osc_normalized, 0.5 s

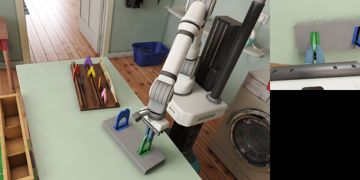R 448 301 113, 0 0 -100, 20 -98 0, 6. Camera 876 767 770, -46 -67 -58, -87 46 16

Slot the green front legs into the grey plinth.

[0.004, 0.005, 0.010, 0.004, -0.001, -0.001, 0.72]
